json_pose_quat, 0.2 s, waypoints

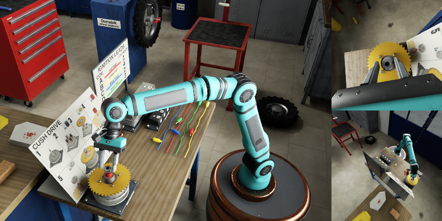R 897 101 159, 28 37 -89, 79 -61 0, 42. Base. Camera 977 918 1055, -28 -73 -62, -93 36 0
{"arm": {"position": [0.897, 0.101, 0.159], "rotation": [0.104, -0.872, -0.427, -0.214], "gripper": 0.042}, "base": [0.000, 0.000, 0.000]}

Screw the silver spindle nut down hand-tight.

{"arm": {"position": [0.898, 0.101, 0.157], "rotation": [0.060, -0.890, -0.435, -0.121]}}
